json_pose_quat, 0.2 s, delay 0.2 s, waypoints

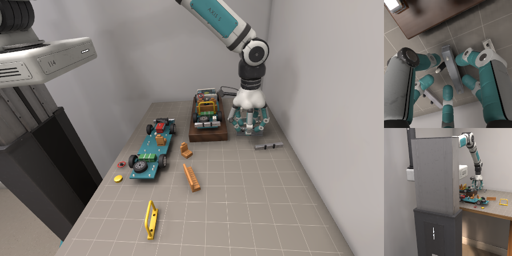R 727 -26 42, 0 0 -100, 99 14 0, 48, tips 0 -32 147, 30 -10 146, 19 26 147, -19 25 147, -30 -10 146. Base. Camera 571 -560 406, -6 84 -55, 99 0 -11
{"arm": {"position": [0.727, -0.026, 0.042], "rotation": [0.002, -0.657, -0.754, 0.001], "gripper": 0.048, "thumb": [0.000, -0.032, 0.147], "index": [0.030, -0.010, 0.146], "middle": [0.019, 0.026, 0.147], "ring": [-0.019, 0.025, 0.147], "little": [-0.030, -0.010, 0.146]}, "base": [0.000, 0.000, 0.000]}

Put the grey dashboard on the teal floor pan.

{"arm": {"position": [0.727, -0.024, 0.032], "rotation": [0.002, -0.656, -0.754, -0.005], "gripper": 0.031, "thumb": [0.000, -0.024, 0.147], "index": [0.022, -0.007, 0.147], "middle": [0.014, 0.020, 0.147], "ring": [-0.014, 0.020, 0.147], "little": [-0.023, -0.007, 0.146]}}
